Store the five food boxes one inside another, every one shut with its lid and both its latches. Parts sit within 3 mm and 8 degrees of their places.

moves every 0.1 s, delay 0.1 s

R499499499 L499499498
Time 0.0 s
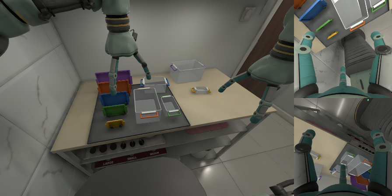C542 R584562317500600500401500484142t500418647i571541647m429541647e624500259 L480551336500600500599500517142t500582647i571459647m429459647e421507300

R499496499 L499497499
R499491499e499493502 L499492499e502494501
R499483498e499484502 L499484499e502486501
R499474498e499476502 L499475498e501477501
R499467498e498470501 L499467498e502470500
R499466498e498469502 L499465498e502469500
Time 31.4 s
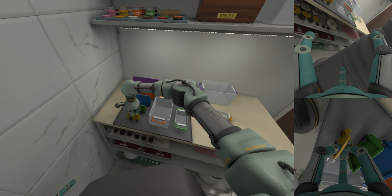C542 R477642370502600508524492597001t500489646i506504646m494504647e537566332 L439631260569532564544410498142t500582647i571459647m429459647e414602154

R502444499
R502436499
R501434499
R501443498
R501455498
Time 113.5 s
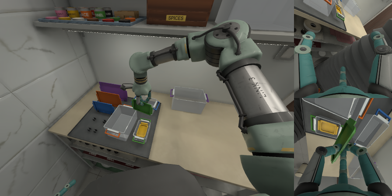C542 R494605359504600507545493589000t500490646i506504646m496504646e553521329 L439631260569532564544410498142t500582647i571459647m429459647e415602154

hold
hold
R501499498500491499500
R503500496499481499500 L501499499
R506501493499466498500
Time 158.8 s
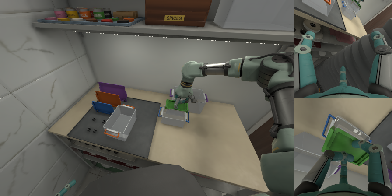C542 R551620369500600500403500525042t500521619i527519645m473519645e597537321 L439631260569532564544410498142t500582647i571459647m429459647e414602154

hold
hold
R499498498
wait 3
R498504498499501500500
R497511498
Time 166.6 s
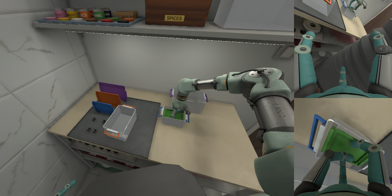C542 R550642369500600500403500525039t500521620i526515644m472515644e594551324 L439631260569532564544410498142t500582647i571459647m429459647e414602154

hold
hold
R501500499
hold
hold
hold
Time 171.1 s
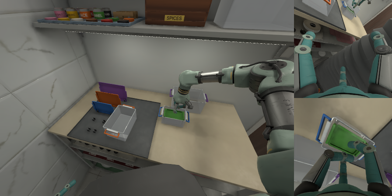C542 R550630369500600500403500524028t500521619i520511647m482512646e595544323 L439631260569532564544410498142t500582647i571459647m429459647e414602154

hold
hold
hold
hold
hold
R500495499
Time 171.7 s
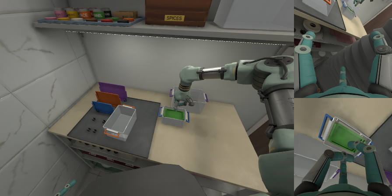C542 R550626369500600500403500524028t500521619i520511647m482512646e596540322 L439631260569532564544410498142t500582647i571459647m429459647e414602154

R500491499
R500488499
R500488498
R501491498
R501494499
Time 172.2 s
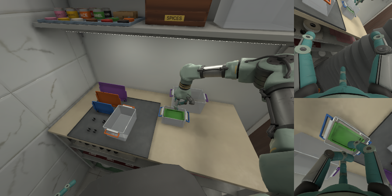C542 R550623369500600500403500524028t500521619i520511647m482512646e596539322 L439631260569532564544410498142t500582647i571459647m429459647e414602154

hold
hold
hold
hold
hold
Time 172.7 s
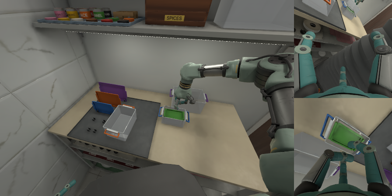C542 R550622369500600500403500524028t500521620i520511647m482512646e596538322 L439631260569532564544410498142t500582647i571459647m429459647e414602154

B501503500
B505511500
B511523500
B517536500
B521547501
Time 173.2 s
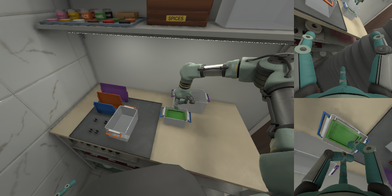C542 R549622370499600500403499524028t500521619i520511647m482512646e595538322 L437631261569533564545410498142t500582647i571459647m429459647e412602155

B525555501
B527559501
B528561500
B526559500
B524554500
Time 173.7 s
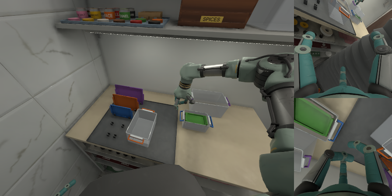C542 R550622369501600500403501524028t500521619i520511647m482512646e600538321 L439631260569532564544410498142t500582647i571459647m429459647e418602153

B521546501
B517536501
B511524501
B505511500
hold
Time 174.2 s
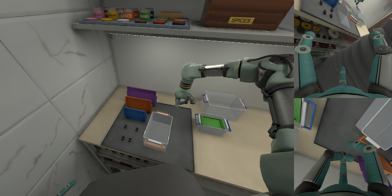C542 R552622369501600500403501524028t500521619i520511647m482512646e600538321 L440632260570532564544410498142t500582647i571459647m429459647e417602153

hold
hold
hold
hold
hold
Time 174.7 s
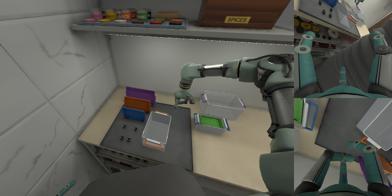C542 R550622369500600500403500524028t500521619i520511647m482512646e595538322 L438631260569533564544410498142t500582647i571459647m429459647e413602155

hold
hold
hold
hold
hold
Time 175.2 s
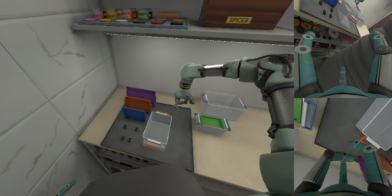C542 R550622369500600500403500524028t500521619i520511647m482512646e596538322 L439631260569532564544410498142t500582647i571459647m429459647e413602154

hold
R494499499500504500500t500487513i496498500m502497500
R488499499501508500500t500455527i501501500m497500500
R478498499501514500500
R470498500501518500500t500473511i503502500
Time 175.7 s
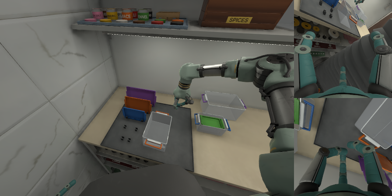C542 R548622369500600500404500529017t500493641i519511647m481511646e595538322 L439631260569532564544410498142t500582647i571459647m429459647e414602154

R464498500501522500500t500491502
R462499501501523500500t500498500
R462499500501524500500
R462499500501524501500t500498501e471500511
R462499500502525501500e470502511
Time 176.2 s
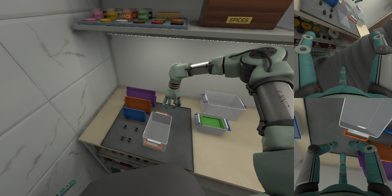C542 R535622370501600501417500555032t500477646i521512647m479512646e585535327 L439631260569532564544410498142t500582647i571459647m429459647e414602154

R462499500502525501500
R462499501502524500500
R461499501501524500500
R461499501501524501500
R462499500501525501500e466503507
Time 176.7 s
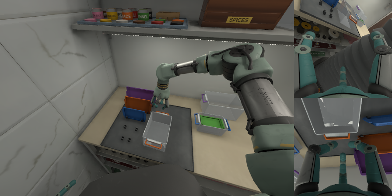C542 R519622370501600503440498580033t500475647i521512647m479512646e572535330 L439631260569532564544410498142t500582647i571459647m429459647e414602154

R462499500502524501500e466504506
R462499500502524501500
R462499500502524501500
R462499500502524501500e464505503
R462499500502524501500e466507502
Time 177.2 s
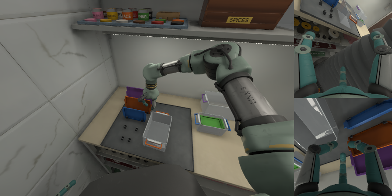C542 R504622371501600504469496595033t500475647i521512647m479512646e558535333 L439631260569532564544410498142t500582647i571459647m429459647e414602154

R462499500501524501500
R463499500501525502500
R463498501502525502500e464508499
R463499500502524502500e465510498
R464499500502523501500e464512497
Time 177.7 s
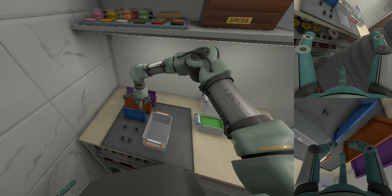C542 R489622372502600506503494600033t500475647i521512647m479512646e545537333 L439632260569532564544410498142t500582647i571459647m429459647e414602154

R470499500501519501500
R477498500501515501500
R487498500501509501500
hold
R499499499
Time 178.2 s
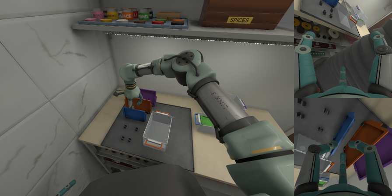C542 R478622372502600507525493597033t500475647i521512647m479512646e534540332 L439631260569532564544410498142t500582647i571459647m429459647e414602154

hold
hold
hold
R502506498
R503514498
R503521498
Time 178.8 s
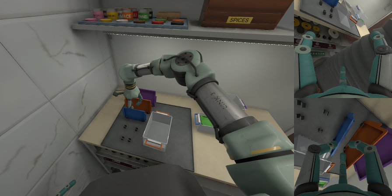C542 R478622372502600507526493596033t500475647i521512647m479512646e533540332 L439631260569532564544410498142t500582647i571459647m429459647e414602154

R503524499
R502523499
R502520499
R502513498
hold
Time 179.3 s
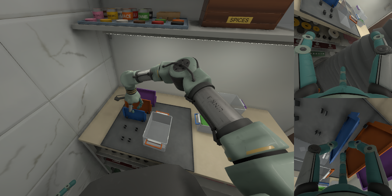C542 R478631372502600507526493596033t500475647i521512647m479512646e532546332 L439631260569532564544410498142t500582647i571459647m429459647e414602154

hold
R501499499
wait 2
Rt500506500i495497500m504498500
hold
Rt500506500i495497500m504498500
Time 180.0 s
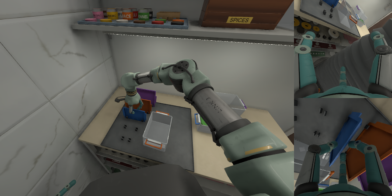C542 R479633372502600507526493596033t500476647i521512647m479512646e532547332 L439631260569532564544410498142t500582647i571459647m429459647e414602154

Rt500506500i495497500m504498500
Rt500506500i495497500m504498500
Rt500506500i495497500m504498500
Rt500506500i495497500m504498500
Rt500506500i495497500m504497500
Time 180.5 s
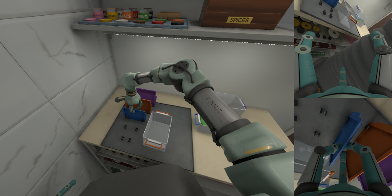C542 R478633372502600507526493596015t500486647i513508647m485509647e532547332 L439631260569532564544410498142t500582647i571459647m429459647e414602154

Rt500501499i495497499m504497500
Rt500500499i494496499m504497500
Ri494496499m505497500
Rm505497499
Rm506497499
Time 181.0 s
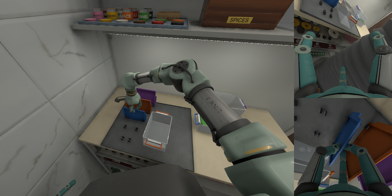C542 R479633372502600507526493596005t500488647i507505648m491505647e532547332 L439631260569532564544410498142t500582647i571459647m429459647e414602154

Rt500505498i495496497m504497497
Rt500508496i491494494m508495495
Rt500511495i487492491m511493492
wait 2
R501492499
R501486499
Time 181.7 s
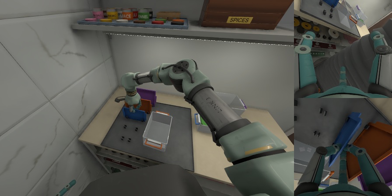C542 R478633372502600507526493596001t500489647i505504647m493504646e532547332 L439631260569532564544410498142t500582647i571459647m429459647e414602154

R501477499
R502472499
R502470499
R501471499
R501479499
